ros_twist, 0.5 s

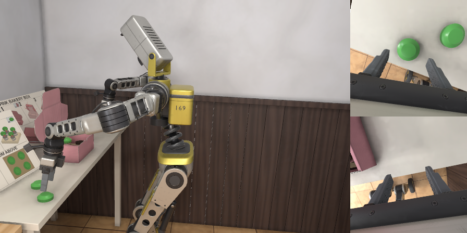R 383 -290 143, 20 0 -98, -3 -100 0, 67. L 415 388 67, 20 3 -98, 15 -99 0, 76. Base. Camera -85 1388 602, 3 -97 -24, -100 -4 4

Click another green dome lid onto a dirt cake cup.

right_twist: {linear: {x: 0.000, y: -0.001, z: 0.001}, angular: {x: 0.00, y: 0.00, z: 0.00}}
right_gripper: {position: 0.067}
left_twist: {linear: {x: 0.005, y: 0.000, z: -0.038}, angular: {x: 0.00, y: 0.00, z: 0.02}}
left_gripper: {position: 0.076}
cmd_vel: {linear: {x: 0.000, y: 0.000}, angular: {z: 0.000}}
